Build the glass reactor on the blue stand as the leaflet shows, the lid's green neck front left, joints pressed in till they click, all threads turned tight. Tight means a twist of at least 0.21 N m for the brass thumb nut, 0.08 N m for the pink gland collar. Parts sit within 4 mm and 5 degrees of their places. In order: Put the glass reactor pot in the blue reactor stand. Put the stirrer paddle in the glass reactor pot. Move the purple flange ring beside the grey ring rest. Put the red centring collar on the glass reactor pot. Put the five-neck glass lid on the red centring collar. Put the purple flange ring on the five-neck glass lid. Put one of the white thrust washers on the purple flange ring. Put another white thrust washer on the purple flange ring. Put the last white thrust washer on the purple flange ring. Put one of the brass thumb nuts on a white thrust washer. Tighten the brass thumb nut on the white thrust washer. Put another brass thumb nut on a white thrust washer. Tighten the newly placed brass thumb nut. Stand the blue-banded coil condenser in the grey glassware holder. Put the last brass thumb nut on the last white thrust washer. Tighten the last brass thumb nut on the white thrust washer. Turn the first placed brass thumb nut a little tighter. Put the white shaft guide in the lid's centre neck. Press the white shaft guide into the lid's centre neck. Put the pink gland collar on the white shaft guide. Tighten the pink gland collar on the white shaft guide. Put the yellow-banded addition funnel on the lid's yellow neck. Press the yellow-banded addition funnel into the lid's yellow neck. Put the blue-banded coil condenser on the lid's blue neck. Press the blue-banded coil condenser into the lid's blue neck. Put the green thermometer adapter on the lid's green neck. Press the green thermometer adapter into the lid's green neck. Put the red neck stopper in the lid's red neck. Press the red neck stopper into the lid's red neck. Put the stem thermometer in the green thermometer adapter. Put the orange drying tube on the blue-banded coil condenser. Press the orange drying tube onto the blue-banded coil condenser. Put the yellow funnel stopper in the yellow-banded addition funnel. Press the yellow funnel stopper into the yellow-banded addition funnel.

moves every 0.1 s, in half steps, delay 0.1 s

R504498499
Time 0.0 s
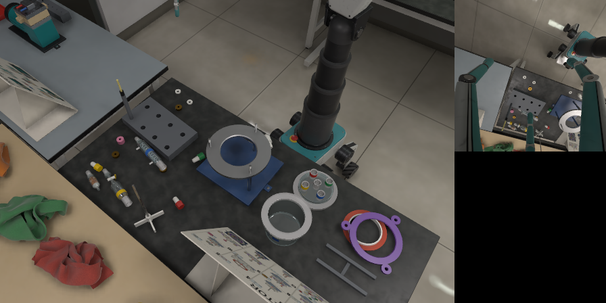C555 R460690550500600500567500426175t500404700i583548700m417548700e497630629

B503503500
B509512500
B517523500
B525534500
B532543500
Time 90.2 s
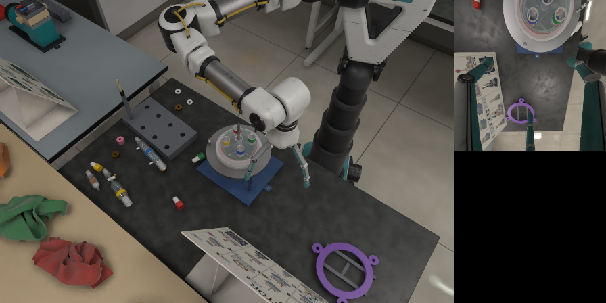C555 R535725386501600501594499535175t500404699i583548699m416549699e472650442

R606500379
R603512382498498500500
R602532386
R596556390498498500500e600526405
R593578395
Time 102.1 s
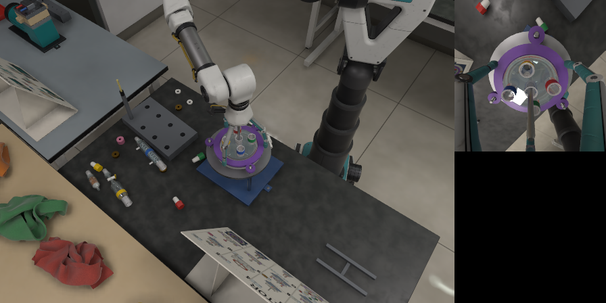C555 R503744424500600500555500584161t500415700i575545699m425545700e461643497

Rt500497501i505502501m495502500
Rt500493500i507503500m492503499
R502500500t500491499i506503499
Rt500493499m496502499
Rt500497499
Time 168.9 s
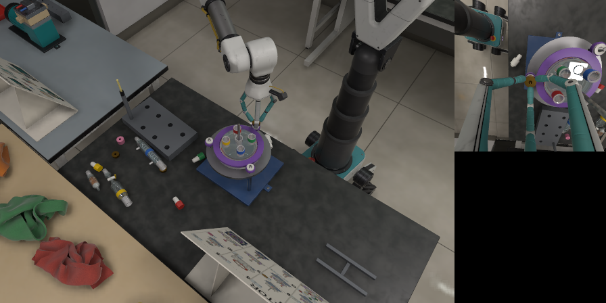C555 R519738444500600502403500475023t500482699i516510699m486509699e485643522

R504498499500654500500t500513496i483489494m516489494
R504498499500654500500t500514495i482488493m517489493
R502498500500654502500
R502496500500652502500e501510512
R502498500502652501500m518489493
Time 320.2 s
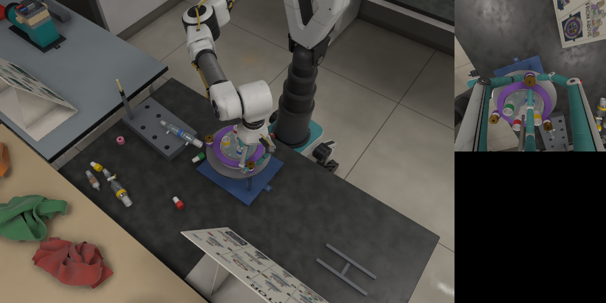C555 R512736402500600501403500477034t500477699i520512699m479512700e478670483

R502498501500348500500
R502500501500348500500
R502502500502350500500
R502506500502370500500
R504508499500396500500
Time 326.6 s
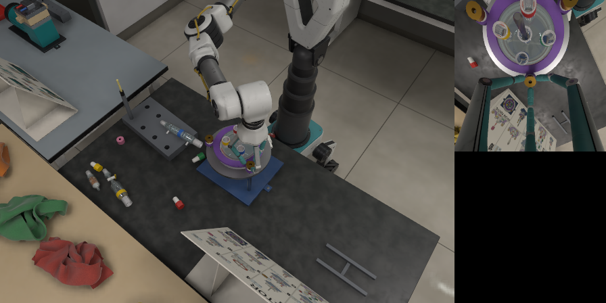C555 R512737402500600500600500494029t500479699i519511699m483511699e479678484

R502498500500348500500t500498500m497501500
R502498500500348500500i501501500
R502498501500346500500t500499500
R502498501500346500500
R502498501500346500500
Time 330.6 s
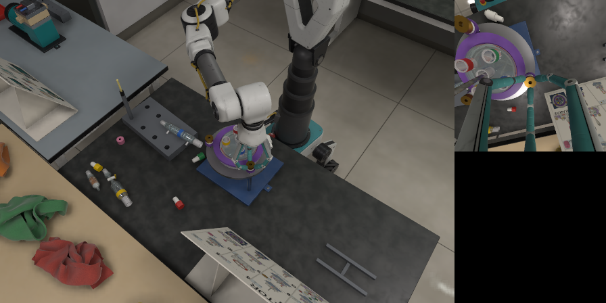C555 R512738402500600500501500400023t500482699i516509699m485509699e477670484

R504498499500616500500i487494496m512492496
R504498501500638500500i487495496
R504498499500648502500t500510497i486495495m512491495
R504498499500652502500i487495496m512491496
R504498499500652500500t500509498e505512497
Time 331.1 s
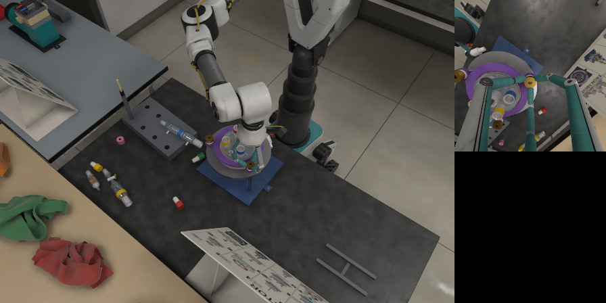C555 R512738402500600500428500431023t500482699i516509699m485509699e477670484

R504498499500654500500t500510497i486494495m514491495
R502498500500654500500t500511497i485493495m516490494
R502498500500654502500t500512496i483491494m518488493
R502498500500654502500t500513496i482490493m519488492
R502498500500654502500
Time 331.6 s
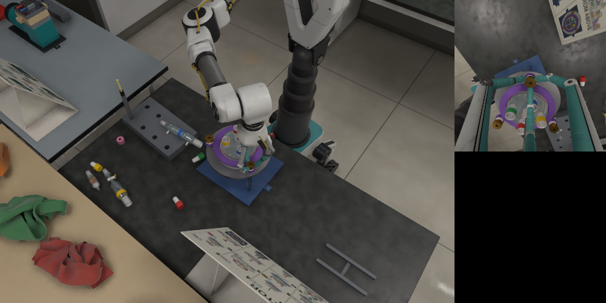C555 R512738402500600501404500527022t500483699i515509699m485509699e478672483

R502498500498654500500t500510497i485492495m516490494e502516500
R502498500499652502500t500512496i482492493m517489493
R502498500500652502500t500510497i484493494m515489494
R502498500500652502500t500512496i482492493m517488493
R502498500500654500500t500513496i481491493m518488493
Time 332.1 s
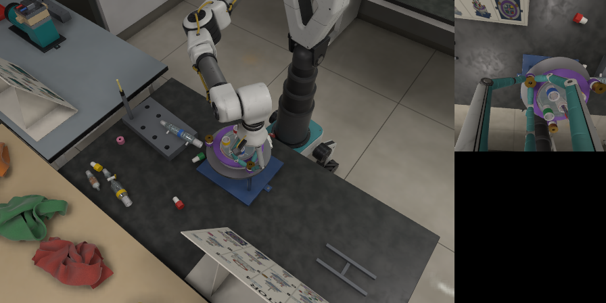C555 R512738402500600501475499597022t500483698i515509699m485509699e478674483

R502498501500654500500t500510497i484493494m515489494
R502498501500654500500t500512496i482491493m517488493
R504498499500654502500i481491493m518488493e508516498
R504498499500654502500t500513496
R504498501500654502500
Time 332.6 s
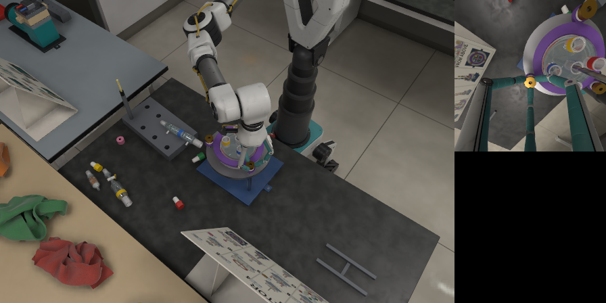C555 R512738402500600500571499571022t500483698i515509699m485509699e479677483

R504498501500652502500
R504498501500652502500
R504498501500652500500t500510497i484493494m515490494
R504498501500654500500t500512496i482492493m517488493
R504498499500650500500t500511497i484494494m515490494e508522500
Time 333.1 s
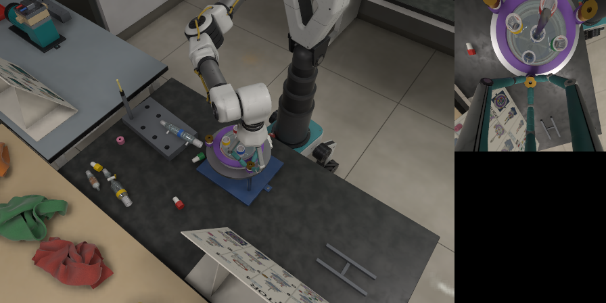C555 R512738402500600500597500475022t500482699i515509699m485509699e479680484

R504498499500630500500t500509497i486495495m513491495
R504498499500604502500i487496496m512492496
R504498501500568502500t500510497i485495495m514491495
Rt500509498i487496496m512492496
hold
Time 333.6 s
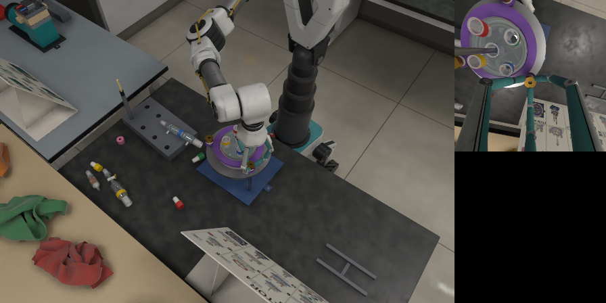C555 R512738402500600500554500416023t500482699i515509699m485509699e481682483

Rm513492495
R502498500t500509497
hold
R502498500500496500500t500507498i491496497m510494496
R504498499500478500500t500502499i497499499m503498499
R502498500500454500500t500499500i500501500m499500500
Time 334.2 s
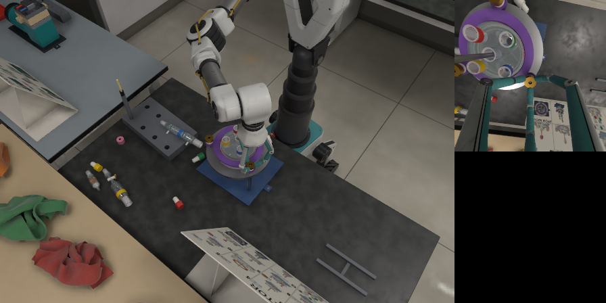C555 R512738402500600500552500414023t500482699i515509699m485509699e481682483

R502496500500418500500t500499500i501501500m499501500
R502492501500390500500t500499500i502501500m499501500
R502490501500370500500t500498500i502500500m498502500
R502488501500362500500t500497500i502501500m497502500
R502492501500358500500i502501500m497502500
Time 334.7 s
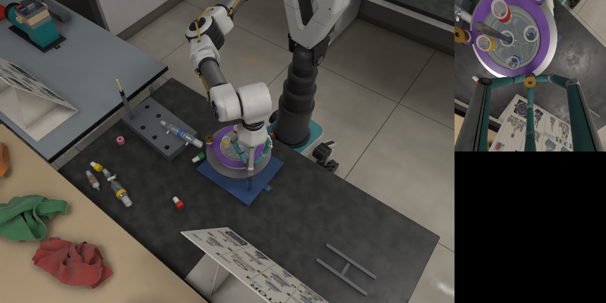C555 R512737402500600500592500461029t500479699i518511699m482510699e479679483

R502496500500356500500i502501500
R502498500500356500500
R502498500500356500500i501500500e500492498
R504498501500356500500t500499500
R502498501500354500500t500499501i501500500
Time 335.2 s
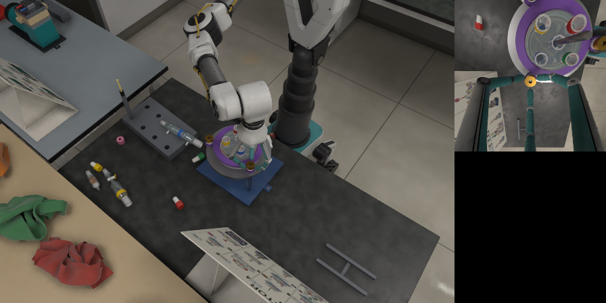C555 R512737402500600500584500554034t500477699i520512699m480512699e479676483

R502498501500354500500
R502498500500354500500
R502498500500356500500
R502498500500356500500
R502498501500356500500
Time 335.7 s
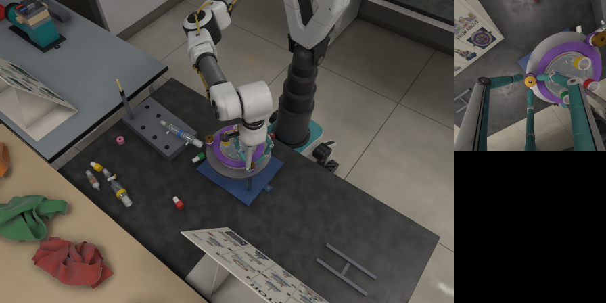C555 R512737402500600500501500600035t500476700i521512699m480512699e478674483

R502498501500356500500
R502498501500356500500
R502498501500356500500e501498498
R502500500500356500500
R502502500502358500500
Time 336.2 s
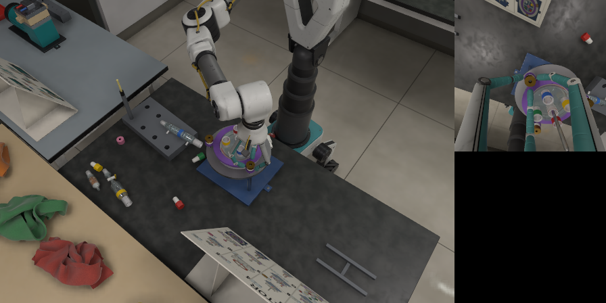C555 R512737402500600500418500557035t500476700i521512699m480512699e477672484

R502506500502376500500
R504508501500402500500
R504506501500438498500
R502502501500466500500
R500500502500486500500
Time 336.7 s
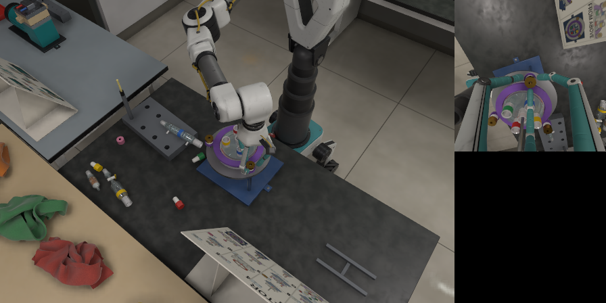C555 R512738402500600500401500490034t500476700i521512699m480511699e478671484

hold
Rm498501501
hold
Rm497501501
hold
Rm497501500
Rt500504500i498499500m501498500
Rt500506500i496498500m504497500
Rt500506500
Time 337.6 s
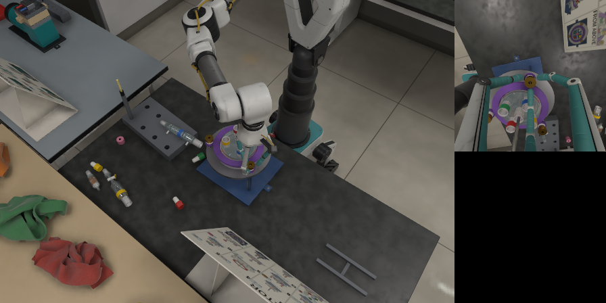C555 R512738402500600500401500486032t500478700i520511699m481511699e477671484

Rt500506500i496498500m504497500
Rt500501499i496498500m501500500
R502500500t500503499i499499500m502499499
Rt500508497i493495497m509495497
Rt500513496i487492495m515491494
R502498500500504500500
R502498500500522500500
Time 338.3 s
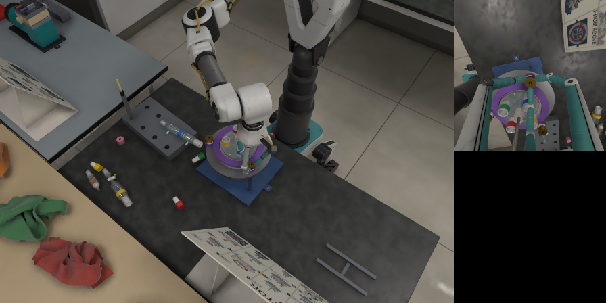C555 R512738402500600500401500486023t500483699i516509699m485509699e477672484

R502498500500544500500
R502498501500578500500i488494496
R502498501500606500500
R502498501500626500500
R502498500500634500500i487494496m512491496
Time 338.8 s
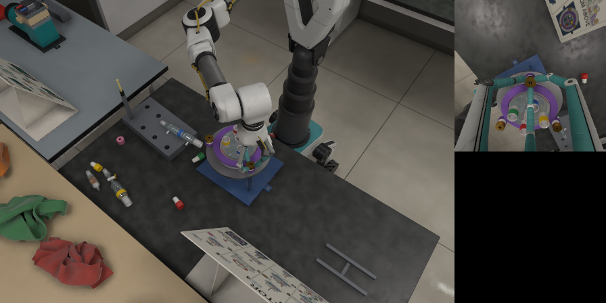C555 R512738402500600500404500529023t500483699i516509699m485509699e477672484

R502498500500638500500e505514497
R502498500500638500500
R502500501502640500500
R502498501502640500500
R502500501502640500500
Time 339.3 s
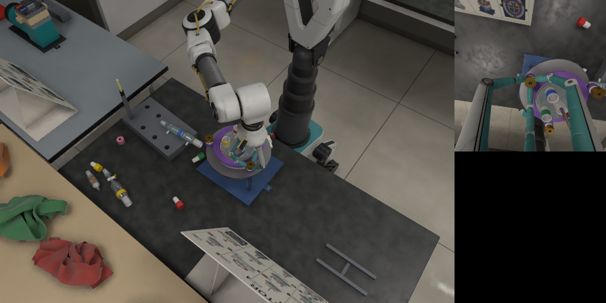C555 R512738402501600500466500594023t500483699i516509699m485509699e478675484

R502500501500640502500
R502498501500638502500
R502498501500636502500t500512496i487493495m514490494e506516499
R502498501500618500500t500514496i485492494m516489494
R502498501500594500500t500511497i487493496m513491495
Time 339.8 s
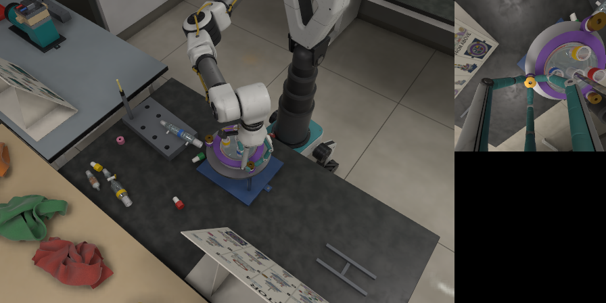C555 R512739402501600500556500583023t500483699i516509699m485509699e478677484

R502498501500562500500i487494495
Rt500512497i485495495m513490495
Rm512488495
Rt500514496i483495494m514486494
Rt500515495i481494493m515485493
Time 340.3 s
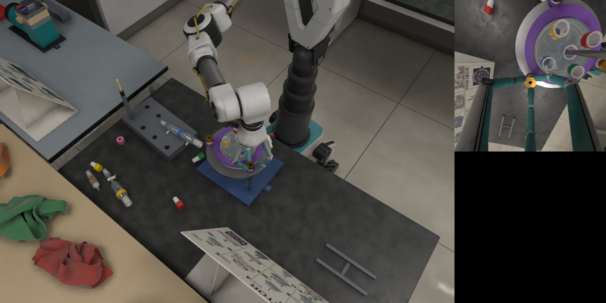C555 R512739402501600500581500559022t500483699i517508699m486510699e478678484

Rt500516495i480493493m516485493
Rt500512496i485495495m512489495
R502502501t500504499i495498499m504496499
R504504501t500499500i501500500m500501500
Rt500499500i501501500m499501500
Rt500498500i501501500m498501500
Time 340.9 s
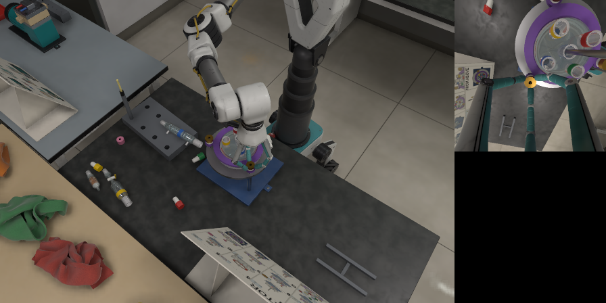C555 R512739402501600500581500559026t500481700i518509699m484511699e478678484

Rt500498500i502501500m498501500
Rt500496500i503502500m497502500
Rt500497500
Ri501501500m497501500
Rt500499500i500501500m498500500
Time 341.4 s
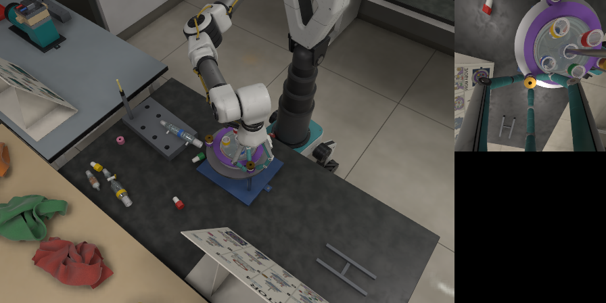C555 R512739402501600500581500559034t500477700i521511699m480513700e478678484

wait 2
Rt500505500i496498500m504497500
hold
Rt500505500m504497500
Rt500501500i496498500m504497500
Rm504498500
Rt500505499i496498499m504497499
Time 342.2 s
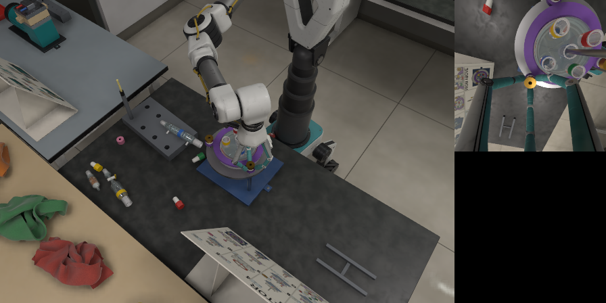C555 R512739402501600500581500559025t500480700i516509700m485509700e478678484

R502500500t500513496i487492495m514492495
Rt500521492i477487490m524486489
Rt500523491i473484488m527484487
hold
hold
Rt500520493
hold
R504498501
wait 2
R504498501500504502500
R504498501500508502500i475483488m527486488
R504498501500510500500
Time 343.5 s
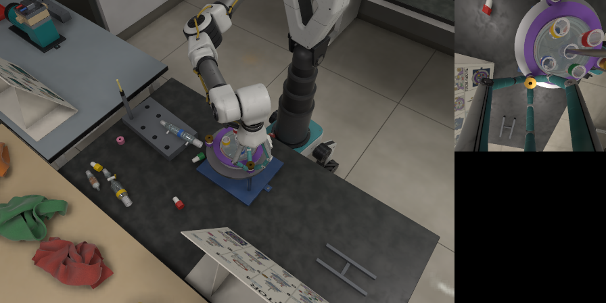C555 R512739402500600500582500557021t500483699i515509699m486508699e479678484

R504498501500512500500
R504498501500512500500
R504498501500512500500
hold
Ri473486488m525484488
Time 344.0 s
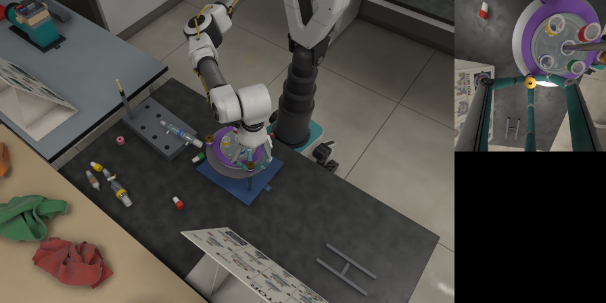C555 R512740402500600500586500551021t500483699i516507699m487509699e479678484

hold
hold
R502498501500504500500
R502498501500508500500
R502498501500512500500
R502498501500512500500i472487488m524483488
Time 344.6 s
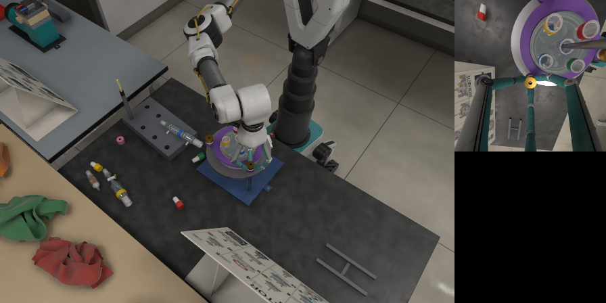C555 R512740402500600500588500548021t500483699i516507699m487509699e479678484

hold
hold
hold
Ri471488488m523482489
hold
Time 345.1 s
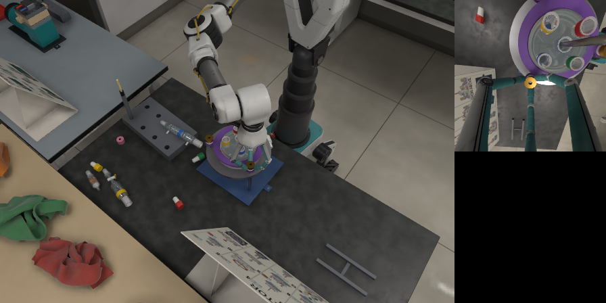C555 R512740402501600500589500545021t500483699i516507699m487509699e479679484

hold
R502498501500506500500
R502498501500510500500m523481488
R504498501500512500500
R504498501500512502500
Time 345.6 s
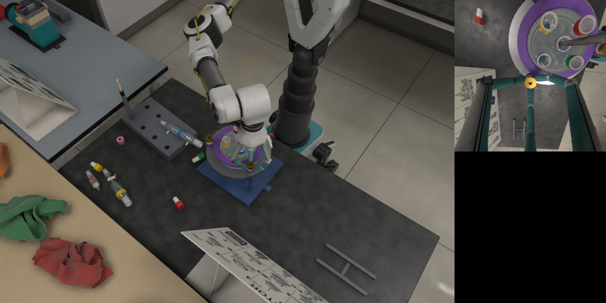C555 R512740402501600500591500541021t500483699i516508699m487509699e479679484

hold
hold
hold
R502498501500502500500i471489487
hold
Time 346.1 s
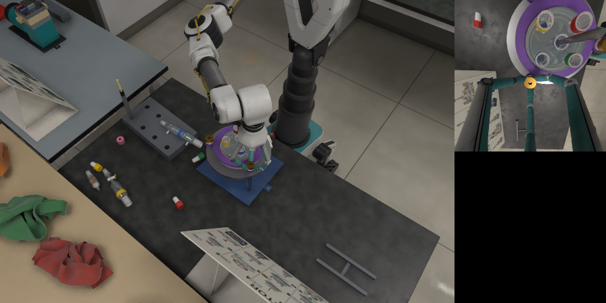C555 R512740402500600500592500538021t500483699i516508699m486508699e479678484

hold
R502498501500508500500
R504498501500516500500
R504498501500522500500
R504498501500526500500
